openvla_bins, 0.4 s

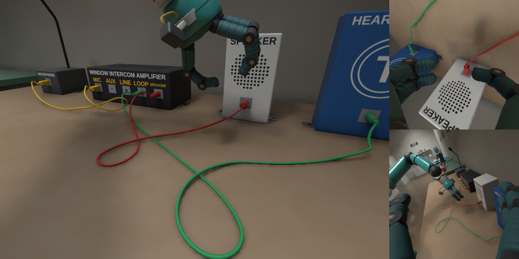R 346 -230 89, -83 -16 53, 55 -5 83, 126, tips 0 -75 146, 12 74 147, -12 74 147. L 64 -88 330, 61 66 44, -72 23 65, 46, tips 0 32 130, 12 -31 131, -12 -31 130. Base. Head 23 24. Camera 169, 0 -91 -41

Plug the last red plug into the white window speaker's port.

128 128 128 128 128 128 255 128 128 128 128 128 128 128 128 128 121 123 109 143 124 123 94 128 128 128 128 128 128 128 128 128 128 128 128 128 128
